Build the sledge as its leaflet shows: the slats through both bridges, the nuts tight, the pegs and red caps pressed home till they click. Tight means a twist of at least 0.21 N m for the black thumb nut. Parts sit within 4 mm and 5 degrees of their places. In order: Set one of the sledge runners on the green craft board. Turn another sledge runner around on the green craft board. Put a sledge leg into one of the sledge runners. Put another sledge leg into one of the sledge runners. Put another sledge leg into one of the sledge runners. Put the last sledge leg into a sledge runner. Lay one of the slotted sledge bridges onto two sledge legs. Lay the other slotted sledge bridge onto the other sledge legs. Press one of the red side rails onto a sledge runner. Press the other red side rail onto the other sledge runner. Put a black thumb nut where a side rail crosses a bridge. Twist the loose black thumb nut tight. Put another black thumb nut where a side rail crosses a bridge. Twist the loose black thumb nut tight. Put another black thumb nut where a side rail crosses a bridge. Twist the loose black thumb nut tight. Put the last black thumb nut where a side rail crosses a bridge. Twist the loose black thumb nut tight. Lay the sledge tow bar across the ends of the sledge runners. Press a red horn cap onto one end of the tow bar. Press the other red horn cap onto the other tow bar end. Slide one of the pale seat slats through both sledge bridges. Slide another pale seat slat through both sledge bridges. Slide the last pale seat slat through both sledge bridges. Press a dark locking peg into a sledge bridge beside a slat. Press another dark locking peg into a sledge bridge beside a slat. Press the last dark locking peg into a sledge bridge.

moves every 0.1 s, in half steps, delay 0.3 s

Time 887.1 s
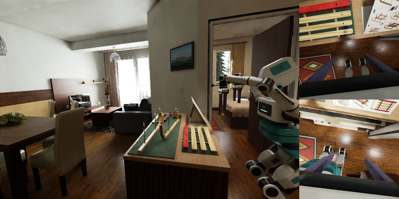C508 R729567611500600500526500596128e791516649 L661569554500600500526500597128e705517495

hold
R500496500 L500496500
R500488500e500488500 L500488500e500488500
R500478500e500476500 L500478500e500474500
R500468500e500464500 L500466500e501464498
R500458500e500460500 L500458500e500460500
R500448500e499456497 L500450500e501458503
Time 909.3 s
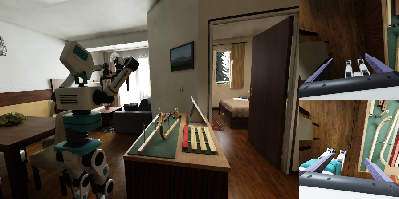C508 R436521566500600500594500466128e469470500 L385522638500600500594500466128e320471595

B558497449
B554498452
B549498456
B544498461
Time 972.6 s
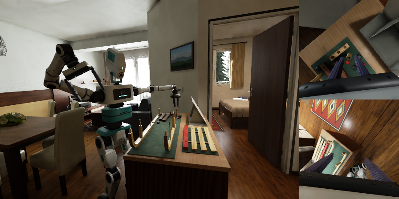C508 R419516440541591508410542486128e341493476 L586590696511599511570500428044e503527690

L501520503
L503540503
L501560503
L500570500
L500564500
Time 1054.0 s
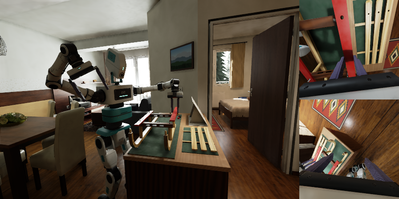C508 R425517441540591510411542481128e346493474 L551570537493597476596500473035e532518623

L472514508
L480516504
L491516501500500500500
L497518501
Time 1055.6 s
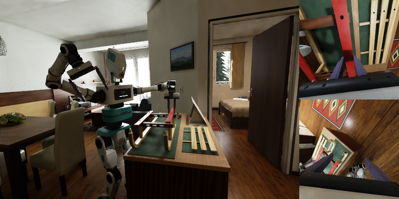C508 R425516441540591510411542481128e346493474 L544572539494597476596500473035e532519628

hold
hold
hold
L501510503498500499500
L503518503
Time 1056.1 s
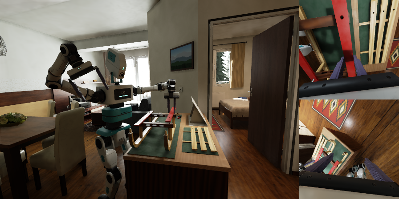C508 R425516441540591510411542481128e346493474 L544571539494597476596500473035e532519627

L502520501
L500518500
L500516500
L500514500
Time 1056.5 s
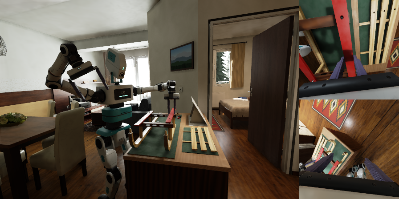C508 R425516441540591510411542481128e346493474 L544574539494597476596499473035e532520628

L500508500499500502500
hold
hold
hold
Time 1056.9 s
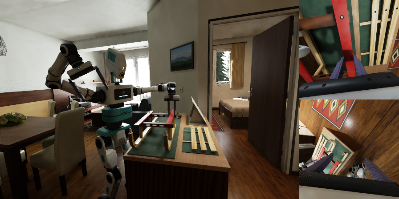C508 R425516441540591510411542481128e346493474 L544578539494597476596500473035e532521629

L500500500
L500506500
L500510500
L500510500
L500508500
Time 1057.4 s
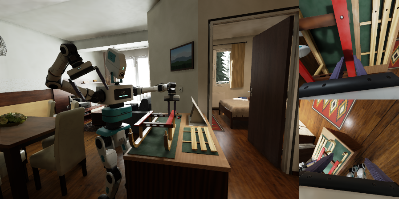C508 R425517441540591510411542481128e346493474 L544578539493597475596500473035e532522629

L500508500
L500510500
L500512500
L500500500
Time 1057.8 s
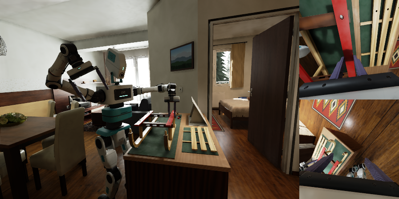C508 R425516441540591510411542481128e346493474 L544580539493597475596500473035e532523629

hold
hold
hold
hold
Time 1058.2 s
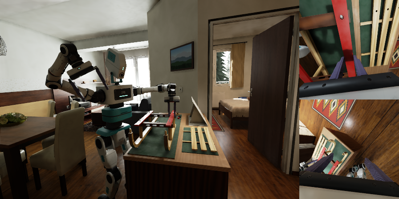C508 R425517441540591510411542481128e346493474 L544580539493597475596500473035e532523629

hold
L500500500500500500513
hold
hold
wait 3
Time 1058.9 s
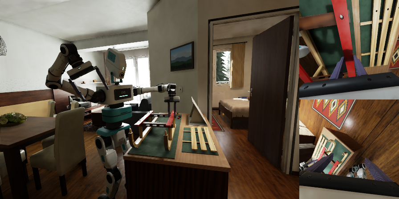C508 R425516441540591510411542481128e346493474 L544580539493597475596500473043e532523629

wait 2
L500506500
L500512500501500498460
L499510502501500498460
L500502500500500500460
hold
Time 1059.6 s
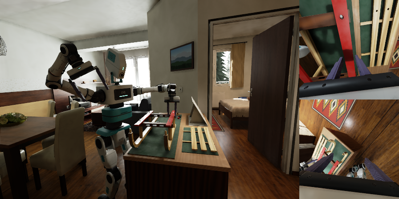C508 R425516441540591510411542481128e346493474 L544581539493597476596500473048e532523629

L500498500500500500465
hold
hold
hold
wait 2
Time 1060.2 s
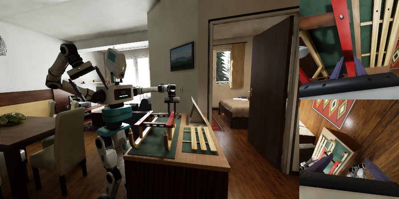C508 R425517441540591510411542481128e346493474 L544582539494597476596499473035e532523629

hold
L500498500
L500494500
hold
L499498502
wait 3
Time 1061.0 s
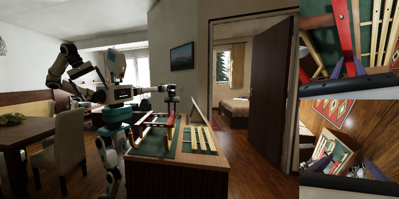C508 R425517441540591510411542481128e346493474 L544581539494597476596499473035e532523629

L500502500
L500506500
L500510500
L500510500
L500506500
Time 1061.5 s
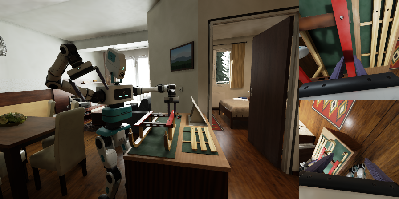C508 R425517441540591510411542481128e346493474 L544581540494597476596499473035e532523629

hold
hold
L500500500500500500513
hold
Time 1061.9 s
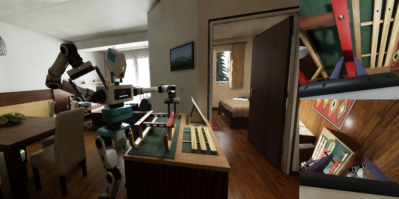C508 R425517441540591510411542481128e346493474 L544583540494597476596499473035e532524629

hold
hold
hold
hold
L503476505
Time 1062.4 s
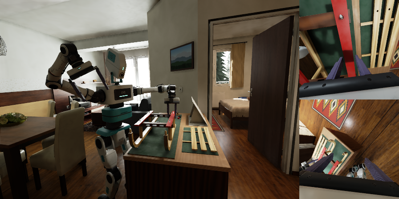C508 R425517441540591510411542481128e346493474 L544583540494597476596499473048e532524629

L504454514
L512454535502498501500
L520468561504496499500
L528480584504494499500
L532486596504494499500
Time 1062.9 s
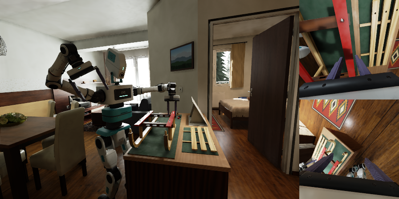C508 R425517441540591510411542481128e346493474 L546576543494597476597500474048e532521632

L533488601506494500500
L533492601506494500500
L535500601506494500500
L535508601506496500500
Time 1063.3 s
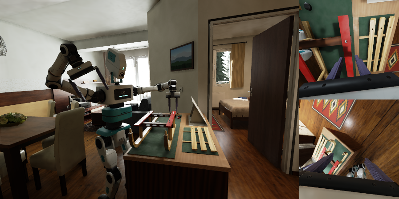C508 R425516441540591510411542481128e346493474 L551572561496598479598499478048e531521643

L533514601506496500500e474500561
L533518599507494498500
L533520599507494498500
L533526599506494500500
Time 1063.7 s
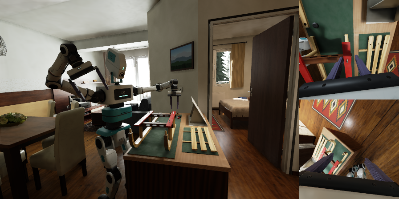C508 R425517441540591510411542481128e346493474 L560573586497598483598500482048e525522662

L532532596506494500500
L531538594506494500500
L531540594504494499500
L531542594505494497500
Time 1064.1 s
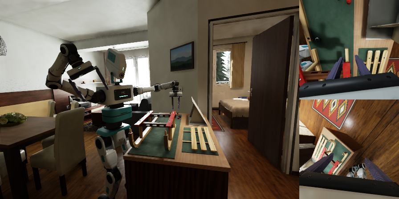C508 R425516441540591510411542481128e346493474 L566578605498599486599500486048e521524670

L531540594507494498500
L531540592506496500500
L531540592504496499500
L531540594505494497500
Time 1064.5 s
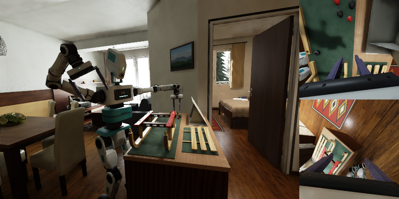C508 R425516441540591510411542481128e346493474 L574588629499600490600500491048e514527680

L531540594507494498500
L531540592506494500500
L531540592504494499500
L531542594505494497500
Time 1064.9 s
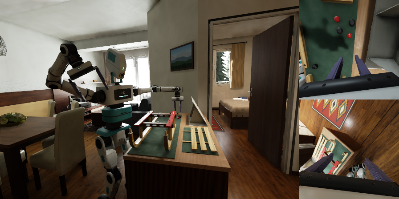C508 R425516441540591510411542481128e346493474 L580596647500600493600500494048e512528682

L531540592507494498500e513502485
L530536585506496500500e523502474
L524528564504496499500
L516518541
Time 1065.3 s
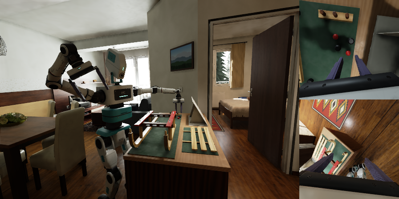C508 R425516441541591510411542481128e346493474 L588606671500600498600500500048e514530680

L510510522
L505504510503500499500
L503502503
hold
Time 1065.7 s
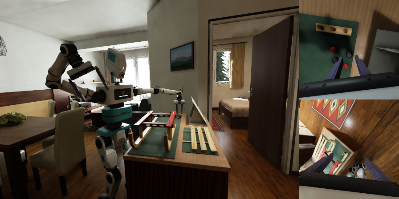C508 R425517441540591510411542481128e346493474 L591611681500600499600500501048e517531676

hold
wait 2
L500518500500498500500
L498538499500496500500
L498546499
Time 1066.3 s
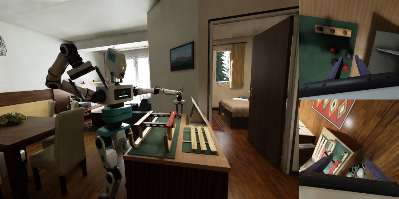C508 R425517441540591510411542481128e346493474 L592611681500600500600500501048e518531675

L500544500
L500526500
L500508500
hold
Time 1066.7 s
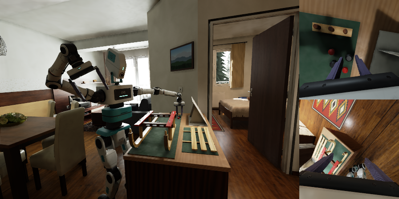C508 R425516441540591510411542481128e346493474 L591618682500600500600500503048e518533674

L500500500500500500460
L500500500500500500460
L500500500500500500460
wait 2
L500500500500500500468
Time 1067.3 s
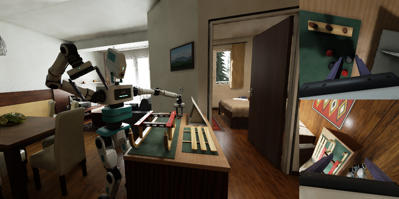C508 R425517441540591510411542481128e346493474 L591621681500600500600500503048e519535673

hold
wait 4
L497476491500496500500
L491452476500490500500
L480442452500482500500
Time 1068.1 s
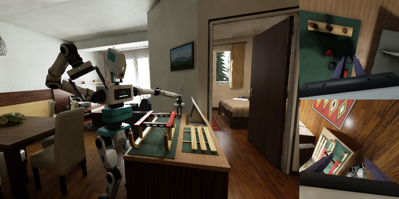C508 R425517441540591510411542481128e346493474 L591621681500600500600500503030e519535673

L470442430499476502500
L465448418499470502500
L463454413497468501500
L463454411497468501500
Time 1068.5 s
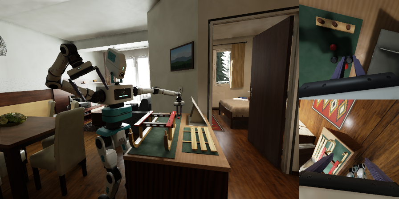C508 R425516441540591510411542481128e346493474 L588611674501600501599499513030e513530680

L463454411499468502500
L463456411499468502500
L463456411499468502500
L463456411499468502500
